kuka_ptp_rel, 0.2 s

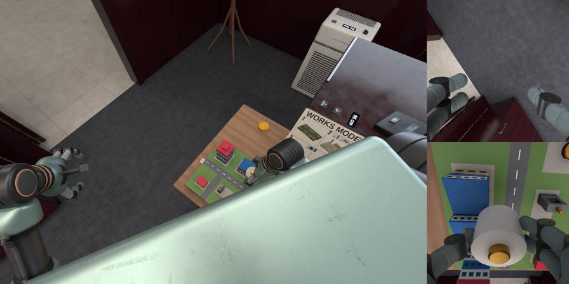R joints -36 17 131 20 -84 -115, 263 -249 132, 14 13 -98, -59 81 2, 45, tips 0 -31 145, 12 30 147, -12 30 147. L joints -6 16 139 13 -105 3, 426 265 305, 46 0 -89, -88 16 -45, 66, tips 0 42 145, 12 -41 147, -12 -41 147. Torso joints 888. Base. Camera 111 -25 830, 43 -18 -89, -38 -92 0

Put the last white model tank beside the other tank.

R: PTP_REL {A1 -9.13, A2 -5.39, A3 1.18, A4 -2.92, A5 6.56, A6 -13.00}
R: GRIP(29.1)
L: PTP_REL {A1 0.05, A2 -0.16, A3 -0.04, A4 -0.13, A5 -0.05, A6 -0.13}
L: GRIP(66.5)
